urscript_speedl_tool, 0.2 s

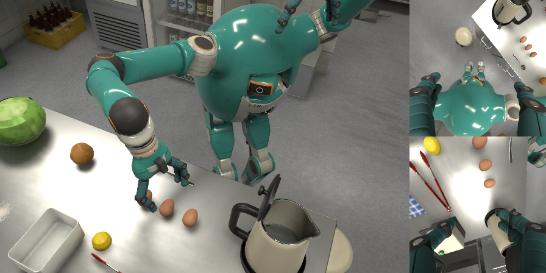R -79 660 425, 24 97 -8, 65 -9 76, 74, tips 0 -46 145, 12 44 147, -12 45 147. L 257 414 760, 0 100 0, -94 0 -34, 126, tips 0 75 145, 12 -74 147, -12 -74 147. Camera 1745, 1 74 67, 100 -1 0

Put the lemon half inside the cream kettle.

speedl(in_tool([0.166, -0.140, 0.069, 0.02, 0.24, 0.32]), a=5) # right
rq_move(105) # right
set_thumb([0.000, 0.000, 0.000]) # right
set_index([0.000, 0.000, 0.000]) # right
set_middle([0.000, 0.000, 0.000]) # right
speedl(in_tool([0.000, 0.000, 0.000, 0.00, 0.00, 0.00]), a=5) # left
rq_move(0) # left
set_thumb([0.000, 0.000, 0.000]) # left
set_index([0.000, 0.000, 0.000]) # left
set_middle([0.000, 0.000, 0.000]) # left
